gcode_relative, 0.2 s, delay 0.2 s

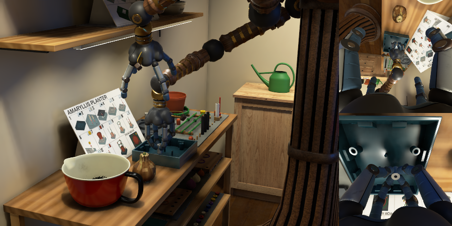R 495 342 62, 1 0 -100, 61 80 1, 17, tips 0 -19 178, 19 0 178, 0 18 179, -17 0 179. L 405 560 399, 13 -37 -92, 46 85 -28, 195, tips 0 110 179, 110 0 179, 0 -110 179, -110 0 179. Base. Camera -483 1939 775, 48 -83 -29, -86 -50 0

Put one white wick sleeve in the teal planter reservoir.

T1 G91 G1 X-0.6 Y0.1 Z-6.3 A0.0 B0.0 C0.0 S1.6
